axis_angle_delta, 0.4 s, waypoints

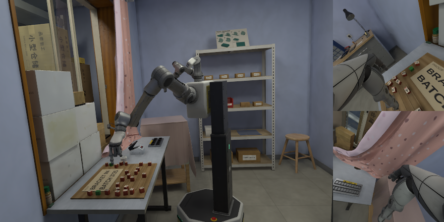R 407 -239 484, 0 0 -100, 100 0 0, 104, tips 9 -10 133, 25 112 135, 7 113 135, -11 113 131. L 305 791 181, 0 0 -100, 28 -96 0, 65, tips 9 5 134, 17 -105 136, 6 -47 80, -11 -44 71. Base. Camera -474 1725 598, 43 -89 -14, -90 -42 -7

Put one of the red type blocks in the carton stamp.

right position: 0.0 0.0 0.0; rotation: 0.22 -0.97 0.00 0.1; thumb: 0.0 0.0 0.0
left position: 0.0 -0.1 0.0; rotation: -0.10 0.07 0.99 1.3; gripper: 4.3; thumb: 0.3 -1.6 0.0; index: 0.0 1.6 0.0; middle: 0.0 0.0 0.0; ring: 0.0 0.0 0.1
base: 0.0 0.0 0.0
